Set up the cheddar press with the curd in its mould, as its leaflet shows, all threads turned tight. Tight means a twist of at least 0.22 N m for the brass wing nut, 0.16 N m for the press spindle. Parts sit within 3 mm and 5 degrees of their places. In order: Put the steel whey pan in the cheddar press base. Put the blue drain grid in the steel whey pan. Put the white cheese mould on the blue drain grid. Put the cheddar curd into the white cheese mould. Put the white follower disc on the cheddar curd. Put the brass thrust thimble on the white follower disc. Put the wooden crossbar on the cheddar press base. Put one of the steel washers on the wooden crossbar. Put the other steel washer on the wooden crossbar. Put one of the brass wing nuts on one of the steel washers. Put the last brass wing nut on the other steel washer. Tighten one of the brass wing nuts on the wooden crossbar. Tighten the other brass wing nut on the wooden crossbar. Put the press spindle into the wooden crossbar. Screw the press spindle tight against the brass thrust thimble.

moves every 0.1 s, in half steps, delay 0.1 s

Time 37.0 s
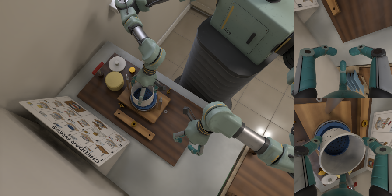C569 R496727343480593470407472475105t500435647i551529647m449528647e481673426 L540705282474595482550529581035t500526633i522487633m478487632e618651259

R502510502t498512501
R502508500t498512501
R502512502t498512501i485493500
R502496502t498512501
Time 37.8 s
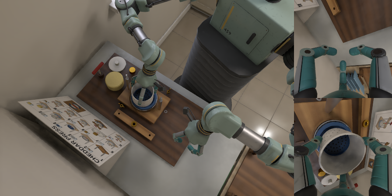C569 R496728343480593471407472475105t500435647i551529647m450528647e481673425 L540705282474595482550529581035t500526633i522487633m478487632e617651259

Rt498512501
R502492502t498512501
R502486500t498511501
R502482500t498511501i486493500m517490499
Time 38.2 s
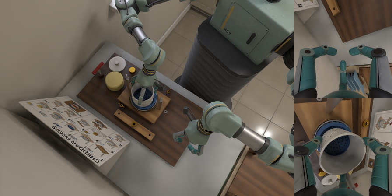C569 R496727343480593471407472475105t500435648i551529647m449528647e481673426 L540705282474595482550529581035t500526633i522487633m478487632e618651259

Rt498511501
R502492502t498511501
Rt498511501
Rt498511501
Rt498511501
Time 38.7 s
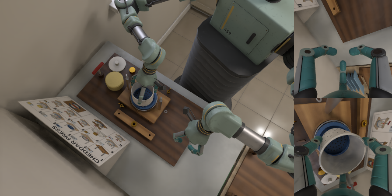C569 R496726343480593470407472475105t500435648i551529647m449528647e481672425 L540705282474595482550529581035t500526633i522487633m478487632e618651259

R504498500t498512501
R508500501t498512501
R510504499500502498500t498511501m517490499
R508504499t498511500
R506506499t498511500
R504506500t498511501
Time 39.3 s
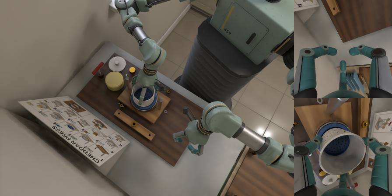C569 R497727343480594471407473476105t500435648i551529647m449528647e481672425 L540705282474595482550529581035t500526633i522487633m478487632e618651259

R502508502t498512501
R500508502t498512501
R500508502t498512501
R502510502t498512501
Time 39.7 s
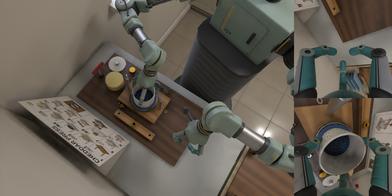C569 R497729342480594471407473476105t500435647i551529647m449528647e482674425 L540705282474595482550529581035t500526633i522487633m478487632e618651259

R502510502t498512501
R502510502t498512501
R502506502t498512501
R502502502t498512501
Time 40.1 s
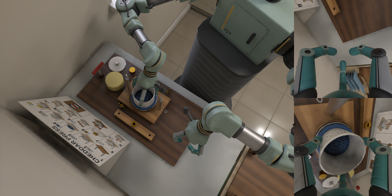C569 R497731342480594471407473476105t500435647i551529647m449528647e482675425 L540705282474595482550529581035t500526633i522487633m478487632e618651259

Rt498511501
Rt498511501m517489499
Rt498511501
Rt498512501
Rt499506500i493497500m509495500
Rt500501500i500500501m501500500
Rt500498500i501501500m499501500
Rt500497500i502501500m498501500
Rt500496500i503502500m497501500
Rt500494500i507504500m492504500
Rt500496500i508505500m492505500
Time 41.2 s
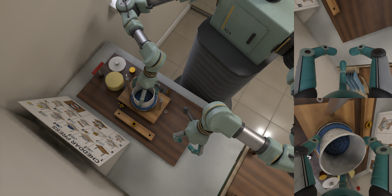C569 R497731343480594471407473476113t500431647i554531647m447530647e482675425 L540705282474595482550529581035t500526633i522487633m478487632e618651259

hold
Rt500501499i503502499
hold
Rm499501499
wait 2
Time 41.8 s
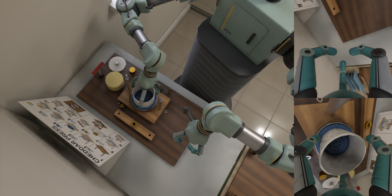C569 R497731343480594471407473476125t500429646i561535646m439535647e482675425 L540705282474595482550529581035t500526633i522487633m478487632e618651259

R502484502 Lt500495500i495502500m504502500
R502466502502500500500
R502430500504500498500 Lt500495500i495503500m504502500
R502400500506500497500 Lt500501500i499501500m500501500
R500368500506500497500e486414479 Lt500499499i497502498m503502499
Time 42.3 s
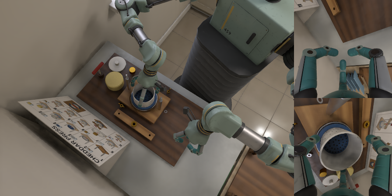C569 R497726343480594472407473476126t500429646i562535646m439535646e481672424 L540705282474595482550529581026t500521633i518489633m481489632e618651259

R500350502508500497500e488404479 Lt500499500i499501500m502501500
R494340505508502497500e491396483 Lt500499499i497502498m502501499
R483340513510504495500e497392490 Lt500496498i494503497m505503497e496502502
R462350527508510495500 Lt500499500i499501500m501501500
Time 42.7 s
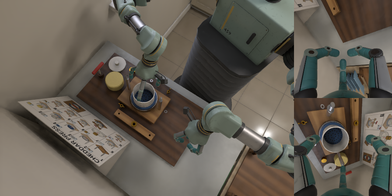C569 R496698343483596476406477475126t500429646i562535646m439535646e479650421 L540705282474595482550529581022t500520632i515491632m483490632e618651259

R440364541508516497500 Lt500497499i497502499m503502499
R413398559506524499500 Lt500501501i504498502m498499502
R391436573504530498500 Lt500501501
R377486582502532498500
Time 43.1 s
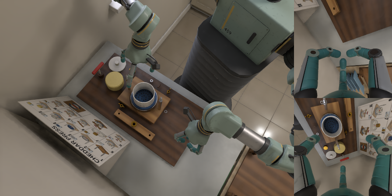C569 R487678349483597482404479482126t500429646i562535646m439535646e479638425 L540705282474595482550529581017t500518631i513493631m485492631e618651259

R377526580502532496500e498526570
R394574569504528494500
R417610553507522491500
R447636534509514489500
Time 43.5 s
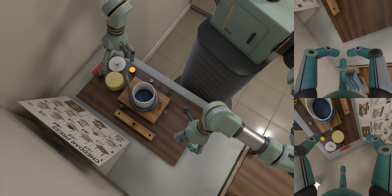C569 R466680363483598487402483500126t500429646i562535646m439535646e479639439 L540705282474595482550530581022t500519632i516491632m484491632e618651259

R470648520509508487500
R489654507511504487500
R498654502509502485500
R502642500509500485500e507582470
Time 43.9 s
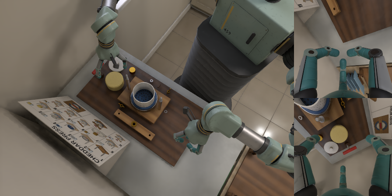C569 R458706367490599494401491506126t500429646i562535646m439535646e478652440 L540705282474595482550530581022t500519632i516491632m484491632e618651259

R502628500507500487500
R502594500505500492500
R502562500503500494500
R502528500
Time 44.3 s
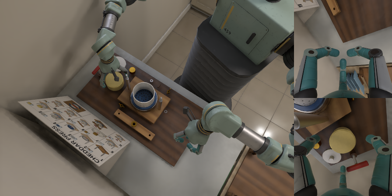C569 R458731367499600499400499506126t500429646i562535646m439535646e480666435 L540705282474595482550529581022t500519632i516491632m484491632e618651259

hold
hold
hold
R502510500502498502500t500505500i496498500m504498500
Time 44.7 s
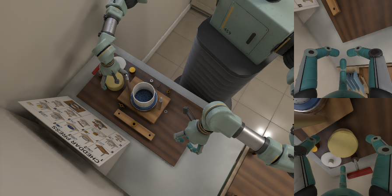C569 R458734367500600499400500506126t500429646i562535646m439535646e480667435 L540705282474595482550529581022t500519632i516491632m484491632e618651259

R502524500t500506500i495497500m505497500
R504536500m505497500
R502536502i497498500
R502524500t500501500
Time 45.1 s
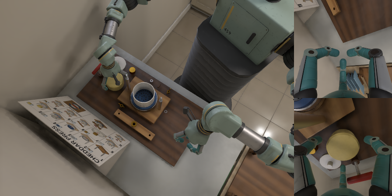C569 R458738367500600500400500505115t500434646i557533646m443533646e480669434 L540705282474595482550529581022t500519632i516491632m484491632e618651259

Rt500498501i497499501m503498501
Rt500504501i491495501m509495501
Rt500501500i497499500m503499500
Ri502501500m498501500
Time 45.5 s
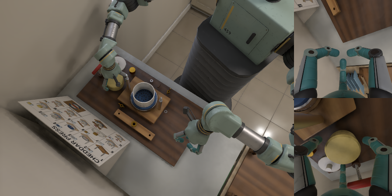C569 R458741367500600500400500505106t500436647i552530647m448530647e481671434 L540705282474595482550529581022t500519632i516491632m484491632e618651259

Rt500502500i498499500m502499500
Rt500511500i490494500m510494500
Rt500512500i491494500m510494500
Rt500511500i491494500m509494500
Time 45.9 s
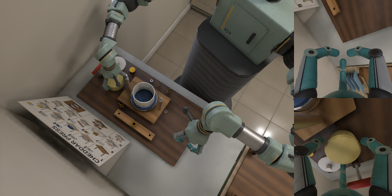C569 R458741367500600500400500505095t500442647i547527647m453527647e481671434 L540705282474595482550529581022t500519632i516491632m484491632e618651259

Rt500503500i501501500m499501500
Rt500499500i494497499m506497499
Rt500504500i487493499m513493499
Rt500509500i482490498m518490498
hold
Ri484493498m516492498
Ri485493498
hold
Ri486492498
hold
R502494502
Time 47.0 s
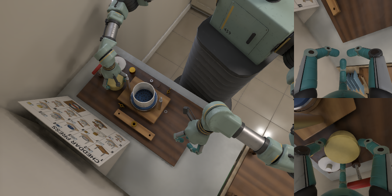C569 R458741367500600500400500505087t500446647i544525647m456525647e481671434 L540705282474595482550529581022t500519632i516491632m484491632e618651259

R502480502
R502460502
R502420500
R504382500
R504346500
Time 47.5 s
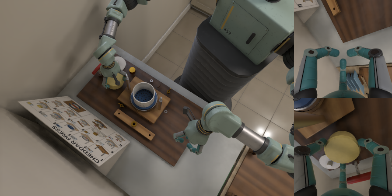C569 R458736367500600500400500505087t500446647i544524647m457524647e480668434 L540705282474595482550529581022t500519632i516491632m484491632e618651259

R508332499
R521328490t500509499m513492498e493410483
R540334479
R570356458
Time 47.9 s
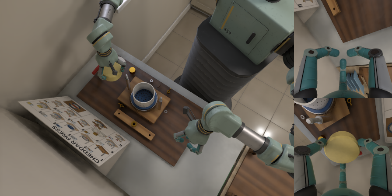C569 R459708367499600500400499505086t500446647i544524647m457524647e478652435 L540705282474595482550530581022t500519632i516491632m484491632e618651259

R597382440
R625430424
R635472419e508502408
R631526423500502498500e510538409
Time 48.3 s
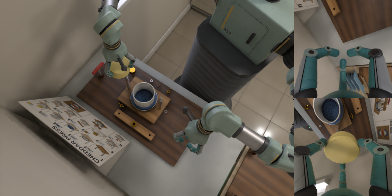C569 R477686356499600500400499505086t500446647i544524647m456524647e479640423 L540705282474595482550529581022t500519632i516491632m484491632e618651259

R614562431
R582596451
R553604468
R525590488
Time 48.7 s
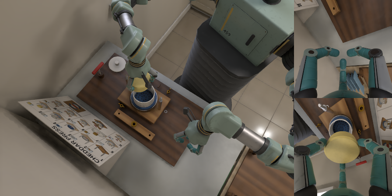C569 R495696344500600500400500506086t500446647i544524647m456523647e480649412 L540705281474595482550529581022t500519632i516491632m484491632e618652259

R512566497
R504532502
hold
hold
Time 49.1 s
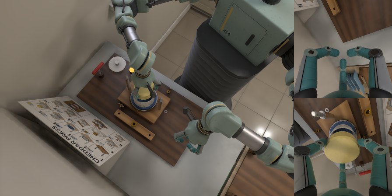C569 R498710342500600500400500506086t500446647i544524647m456523647e481658411 L540705282474595482550530581022t500519632i516491632m484491632e618652259

Ri487492498m514494498
hold
hold
R498500504
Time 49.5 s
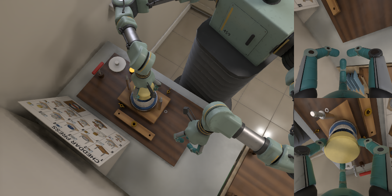C569 R498710342500600500400500506086t500446647i544524647m457524647e481658411 L540705282474595482550529581022t500519632i516491632m484491632e618652259

R496504504
R496506504500498502500
R498506502
R500506502
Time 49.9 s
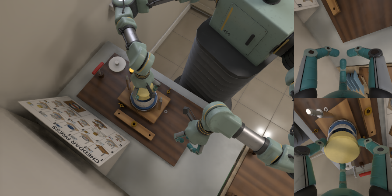C569 R497712343500600500400500505086t500446647i544524647m457524647e481659411 L540705282474595482550529581022t500519632i516491632m484491632e618652259

R502508502
R502508502
R502508502
R502508502
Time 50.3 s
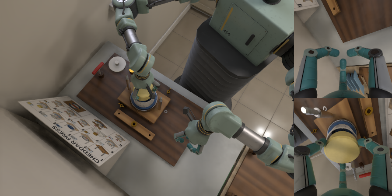C569 R497714343499600500400499505086t500446647i544524647m457524647e481660411 L540705282474595482550529581022t500519632i516491632m484491632e618652259

R502508502
R502508502
R502508502
R502508502
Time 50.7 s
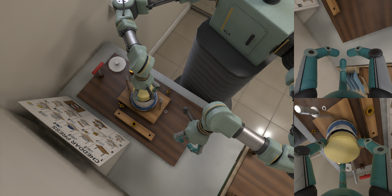C569 R497716343499600500400499505086t500446647i544524647m457524647e481661411 L540705282474595482550529581022t500519632i516491632m484491632e618652259

R502508502
R502508502
R502508502
R502508502
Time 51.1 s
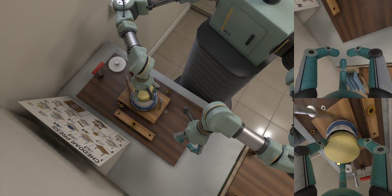C569 R497718343499600500400499505086t500446647i544524647m457524647e481662411 L540705282474595482550529581022t500519632i516491632m484491632e618652259

R502508502
R502508502i486492498m513492498
R502506502
R502502502
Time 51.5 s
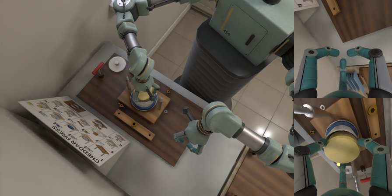C569 R497721343499600500400499505086t500446647i544524647m457524647e481664411 L540705282474595482550529581022t500519632i516491632m484491632e618652259

hold
R502496502
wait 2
R502498502t500504500i493496499m507497499
Rt500499500i499500500m501500500
Rt500498500i501501500m499501500
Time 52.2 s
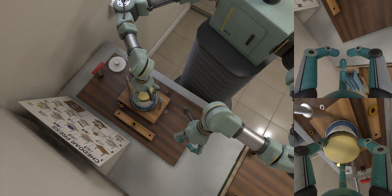C569 R497721343499600500400499505086t500446647i544524647m456523647e481664411 L540705282474595482550529581022t500519632i516491632m484491632e618652259

Rt500498500i502501500m498501500
Rt500497500i504502500m496502500
Rt500496500i507505500m493505500
hold
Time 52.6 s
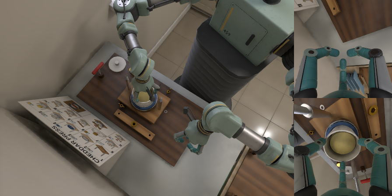C569 R497721343499600500400499505091t500443647i546525647m454525647e481664411 L540705282474595482550529581022t500519632i516491632m484491632e618652259

hold
hold
Rm499501500
Ri500501500
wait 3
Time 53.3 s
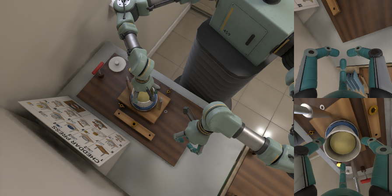C569 R497721343499600500400499505103t500440647i551530647m448529647e481664411 L540705282474595482550529581022t500519632i516491632m484491632e618652259

R504496502t500492500i507504500m493505500
R506496503500500498500i508504500
Rt500493500
hold
R502508502
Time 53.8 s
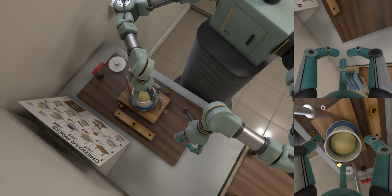C569 R497721343500600500400500505118t500433647i558533647m442534647e481664411 L540705282474595482550529581022t500519632i516491632m484491632e618652259

R502518502
R502528502
R502528502
R502520502
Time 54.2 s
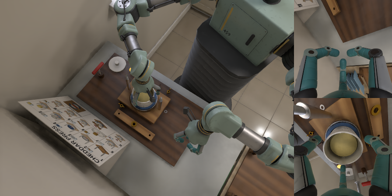C569 R497725343500600500400500505119t500432647i559534647m442534647e482666411 L540705282474595482550529581022t500519632i516491632m484491632e618652259

hold
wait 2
Rt500506500i497499500m503498500
Rt500514500i490495500m510494500
hold
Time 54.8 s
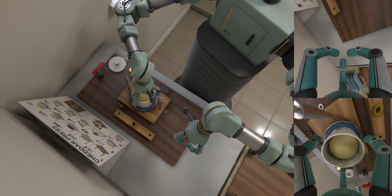C569 R497727343500600500400500505118t500433647i559533647m442534647e482668411 L540705282474595482550529581022t500519632i516491632m484491632e618652259

Ri490495500m509494500
Rt500496500i499499500m502498500
R500496502t500501500i492495500m510494500
Rt500508500i485491500m517491500
Rt500512500i484491500m517491500
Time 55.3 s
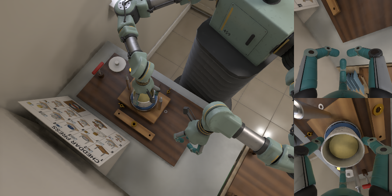C569 R497727343500600500400500505103t500440647i552529647m449529647e482668412 L540705282474595482550529581022t500519632i516491632m484491632e618652259

hold
Ri484493500
hold
Rm515491500
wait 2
R504498502
hold
R506498503i486491499
R506498503
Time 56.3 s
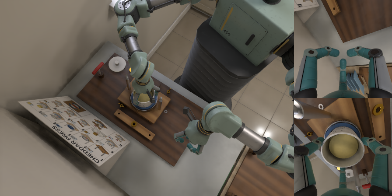C569 R497727343500600500400500505101t500441647i551529647m449528647e482668412 L540705282474595482550529581022t500519632i516491632m484491632e618652259

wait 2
R504496502
hold
Ri485491500m515490499
hold
Rt500508500i490494500m511493500
Rt500502500i497498500m503498500
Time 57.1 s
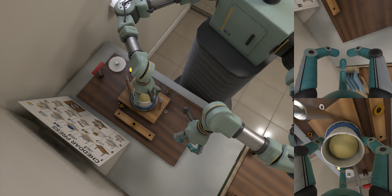C569 R498727343500600500400500505104t500440647i552529647m448529647e482668411 L540705282474595482550529581022t500519632i516491632m484491632e618652259

Rt500499500i501500500m499501500
Rt500498500i502501500m498501500
Rt500497500i503502500m497502500
Rt500495500i504502500m496502500
Rt500495500i504503500m495503500
Ri503503500m497502500
hold
